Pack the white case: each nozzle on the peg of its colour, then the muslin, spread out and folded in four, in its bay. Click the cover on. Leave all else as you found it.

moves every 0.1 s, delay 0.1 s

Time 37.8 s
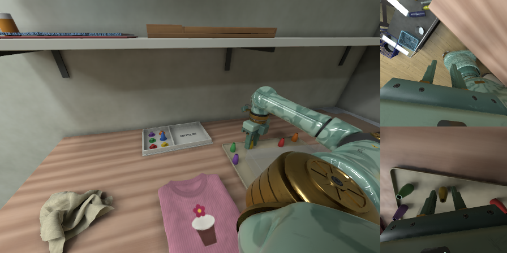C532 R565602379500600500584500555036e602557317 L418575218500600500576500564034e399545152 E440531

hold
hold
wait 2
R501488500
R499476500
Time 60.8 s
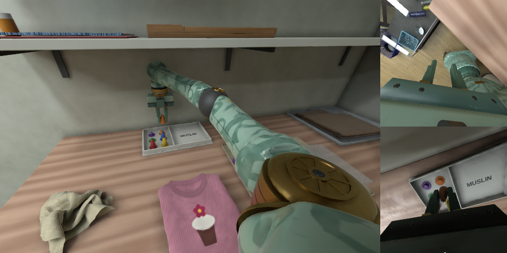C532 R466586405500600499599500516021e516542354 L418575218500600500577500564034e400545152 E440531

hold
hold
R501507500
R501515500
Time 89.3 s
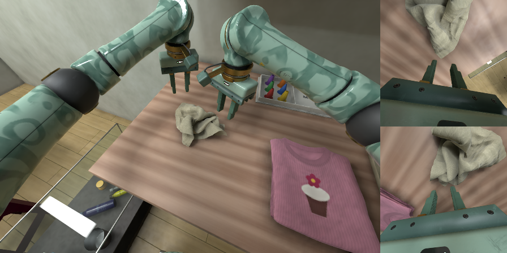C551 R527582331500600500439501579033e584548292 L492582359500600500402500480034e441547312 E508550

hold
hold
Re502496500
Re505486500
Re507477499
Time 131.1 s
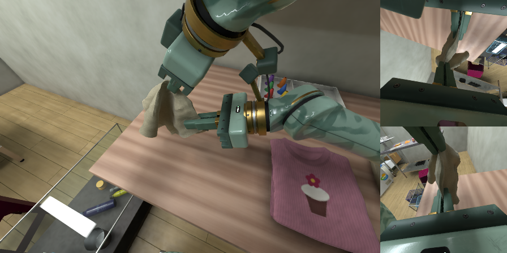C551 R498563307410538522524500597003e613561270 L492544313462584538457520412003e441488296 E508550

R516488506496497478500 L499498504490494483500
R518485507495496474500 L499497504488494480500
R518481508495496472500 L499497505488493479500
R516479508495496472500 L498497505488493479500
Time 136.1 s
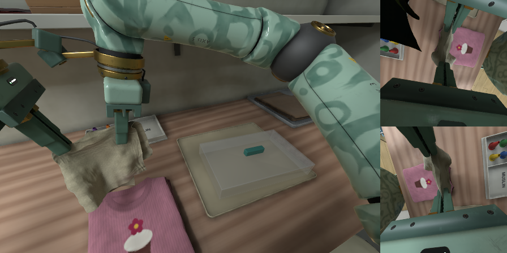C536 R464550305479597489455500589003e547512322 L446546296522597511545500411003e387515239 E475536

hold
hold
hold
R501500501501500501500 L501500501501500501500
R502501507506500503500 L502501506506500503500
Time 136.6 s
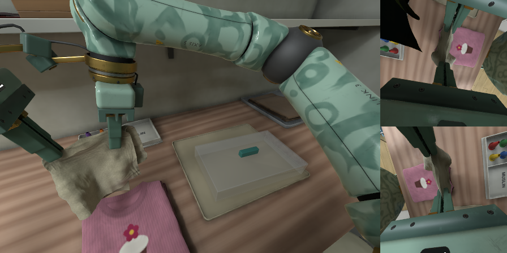C536 R463550305479597489453500588003e545513323 L445546295521597511547500412003e387515237 E474535

R504502515512500506500 L504503514512500506500
R506503526520501510500 L506505524519500510500
R507505537526501513500 L507507534526501514500
R505507547529501515500 L506508544529501515500
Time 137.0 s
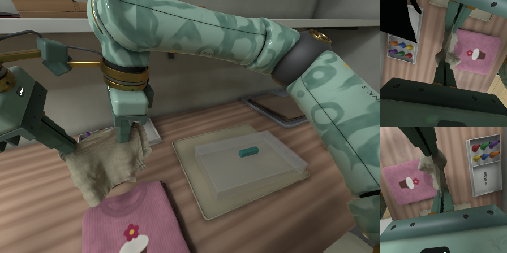C536 R465552313468594510455475586003e550514324 L446548303510594532545524414003e388517239 E474535

R501508553529501514500 L502509550529500515500
R497509558527501513500 L497510556527500514500
R493508560523500512500 L493509558524500512500
R488507560519500509500 L488509557519500509500
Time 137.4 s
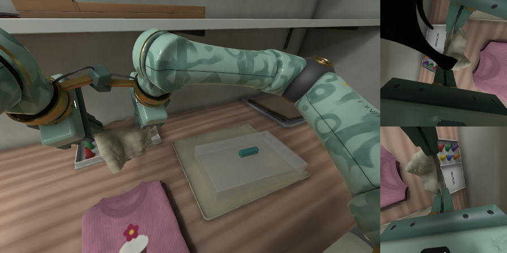C536 R464555336450575544465436568003e560525328 L447552325493575566535564431003e391524247 E474535

R485507559515500507500 L484508556515500507500
R482506556511500505500 L479506554511500505500
R480505555508501504500 L478506553508500504500
R478504553505501503500 L476505552506500503500
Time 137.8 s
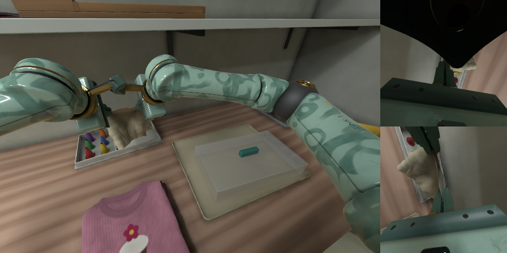C536 R457558360444560557471421555003e560537329 L440556348487560579528578445003e396536254 E474535

R478504550504500502500 L476504550504500502500
R478503548 L476503547503499501500
R479502545 L476503544502499501500
R483502536 L480502535
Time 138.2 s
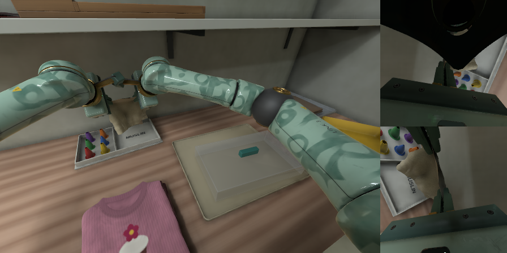C536 R447560382442556559473419551003e549541329 L430558370485556581527581448003e403540261 E474535

R488501525 L485501524
R494500513501501501500 L491499512
hold
hold
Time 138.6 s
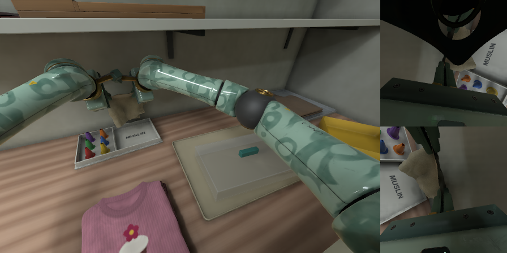C536 R442561391442556560473418551003e539542327 L425558379485556582526582449003e411540266 E474535

hold
hold
hold
hold
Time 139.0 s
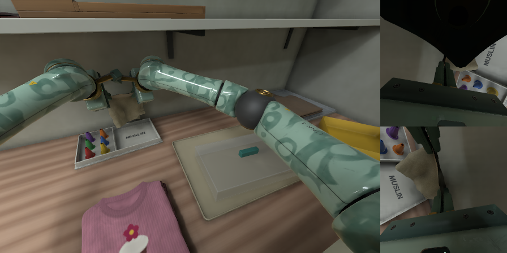C536 R442560391442555560474418550003e539542327 L425558379485555582526582449003e411540266 E474535

hold
hold
hold
hold
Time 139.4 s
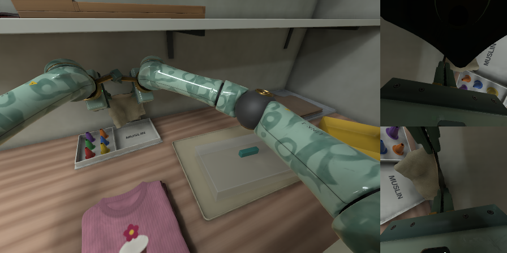C536 R442560391442555560474418550003e539542327 L425558379485555582526582449003e411540266 E474535

hold
hold
hold
hold
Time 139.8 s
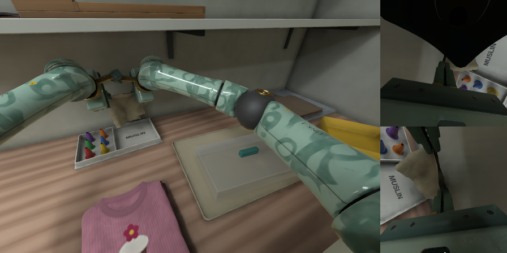C536 R442560391442555560474418550003e539542327 L425558379485555582526582449003e411540266 E474535

hold
hold
hold
R499504503500505500500 L495504507501504500500
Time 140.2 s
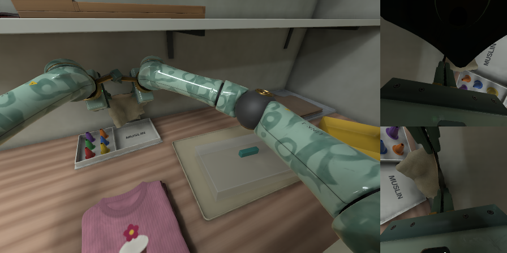C536 R442560391442555560474418550003e539542327 L425558379485555582526582449003e411540266 E474535

R498509505501509501500 L491510515501509501500
R496515505502512501500e487503497 L488515519502511501500
R497517504502512501500 L488517518502512501500
R498517500501509500500 L491519513502509501500
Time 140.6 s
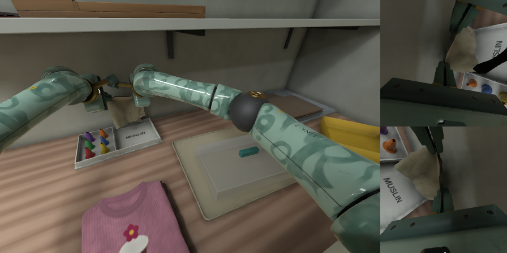C536 R441565393450553568481417552003e536543326 L422563385496554584519583448003e414543267 E474535

R501520496500505500500 L494521506501505500500
R503520492499502500500 L498521498499501500500
R505520489497499499500 L501519491497498499500
R506515487493496497500 L505513483493495498500
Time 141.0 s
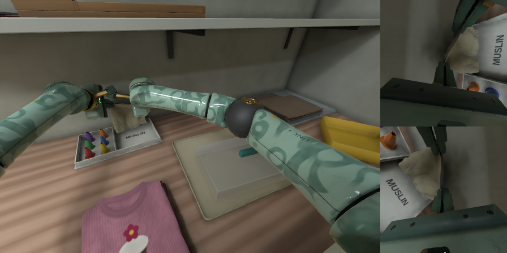C536 R441574391454554571485417554003e533547326 L421572387502554584515583446003e417547268 E474535

R508512485490494496500 L508509475490493497500e483497492
R509512484489492496500 L511510471489492496500e483495491
R509514483489492496500 L513514470488492496500
R509517483488492496500 L513518472488492495500
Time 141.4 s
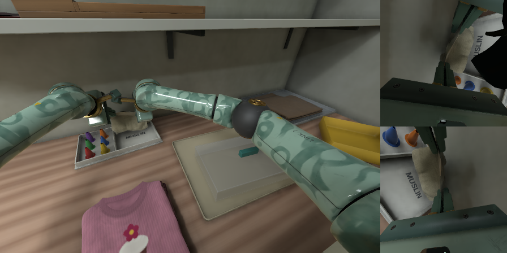C536 R444580385452565558475426562003e538548327 L425577377497565576525574438003e410547265 E474535

R508519483488493495500 L513521473488493495500
R508520484490493495500 L512523475489494495500
R507519485491494496500 L510523477490494495500
R506518487492495496500 L510524479491495496500
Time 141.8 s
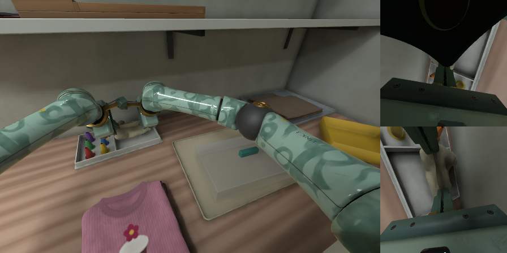C536 R447589378451576542464438570003e541550327 L431586366495576565536562430003e408549263 E474535

R505516488492496496500 L509523482492496496500
R505515489493496496500 L507520485493496497500
R504512491495497497500 L506516487494497497500
R503507495 L504509492496498498500
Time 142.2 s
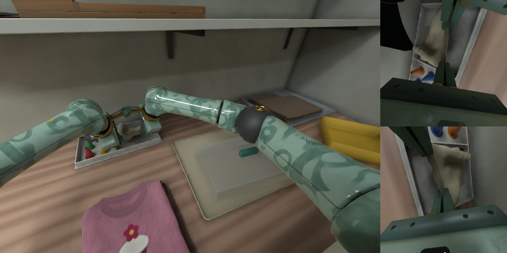C536 R449596374454583531456448573003e542552327 L434595359495583556544552427003e407552262 E474535

hold
R501499499499500500500 L500500499
hold
R501499500
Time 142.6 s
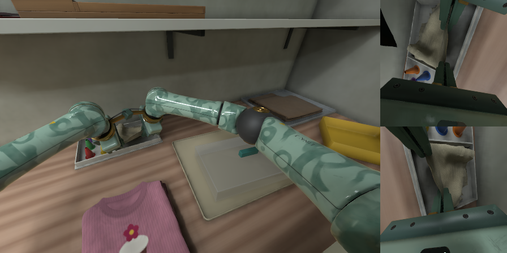C536 R450597373454584529455450574003e542553327 L435597358496584554545550426003e407553262 E474535

R501499500501500500519 L500499499500500500519
R501498500 L500498499
R501498499500500500500
R501498499 L500497499
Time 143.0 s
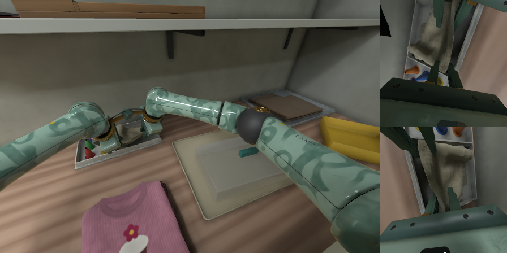C536 R450597373454584529455450574022e542553327 L435597358496584554545550426022e407553262 E474535

R501496498 L500496497
R505490496e507492502 L501490493
R509482494 L501483489
R511476491499501499500 L502476488499501500500
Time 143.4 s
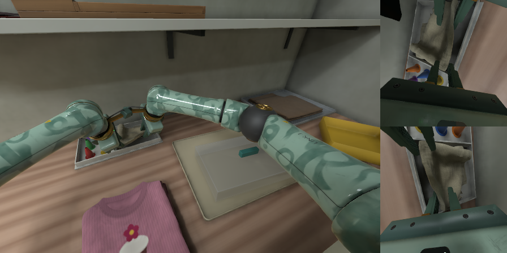C536 R452594372454584529455450574022e543552328 L435594356496584554545550426022e406552261 E474535

R512474489497501498500 L503475490498502499500
R510475490496502498500 L502477496496502498500
R507478492495503498500 L502482500495503497500
R503487494 L502489502
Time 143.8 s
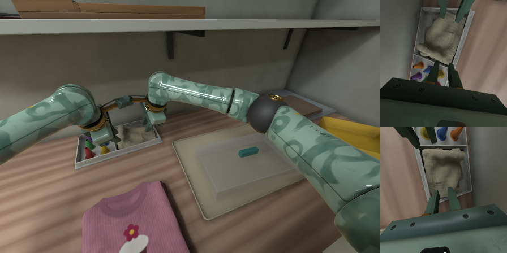C536 R456584368457586527456454577022e548546329 L435584354499586551544546423022e404547261 E474535

R500495497499500499500 L501496500
hold
hold
R498504509502501499497 L496500510502500502497
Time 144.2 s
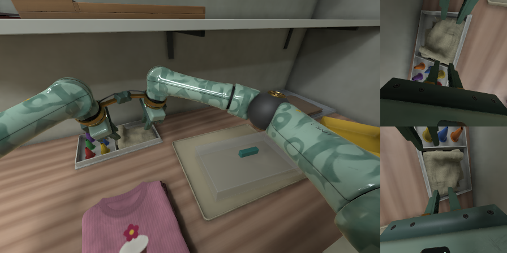C536 R456582367458587526456456578022e548544329 L436583354500587549544544422022e405545262 E474535

R495509520505503499494 L491501521505500503500
R493514529507504499500 L488502530507501504500
R492516532509505499497 L486502535509501506495
R492517533509505499500 L486502537510501506500
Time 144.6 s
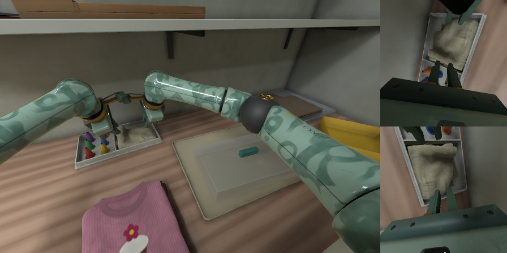C536 R454587377461586533458451577013e543545328 L432583364497583555541552425013e409546264 E474535

R493518530508505498500 L487502535510501506500
R496519521507504498500 L490503528508500506500
R498517511505502499500 L494504521507499505500
R500516506504501499500 L497504516506499504500
